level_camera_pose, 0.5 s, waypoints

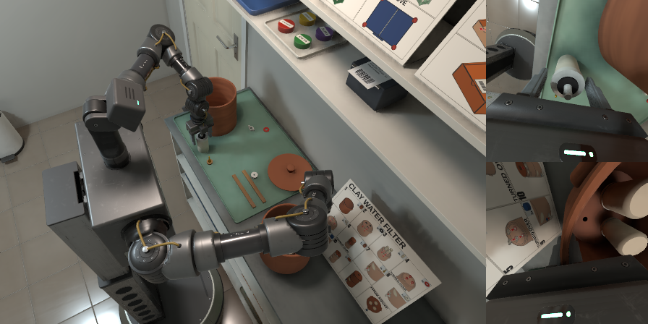R 255 1184 572, 0 100 1, -87 0 -50, 8. L -173 1227 1011, 0 100 0, 83 0 55, 72. Base. Camera 1317, 1 81 58, 100 -1 0
R564796393500600501413500450008 L457807503500600500583500555072 B500500500

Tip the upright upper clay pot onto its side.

R559792394508599506418510444000
